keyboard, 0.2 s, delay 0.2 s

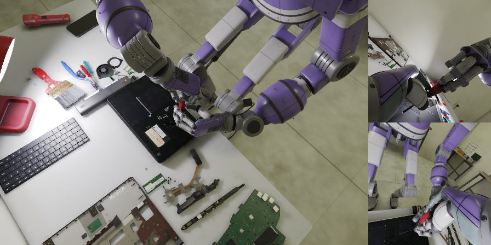R 45 631 398, -1 100 -4, 100 1 1, 13, tips 15 32 124, 25 61 125, 6 60 124, -10 43 56. L 38 681 398, -80 2 60, 60 5 80, 9, tips 16 -30 125, 21 -54 126, 4 -54 125, -10 -36 99. Base. Camera 788, 7 89 45, 100 -8 0

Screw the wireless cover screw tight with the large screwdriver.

R> d1 f1 w1 e24 l1 x13
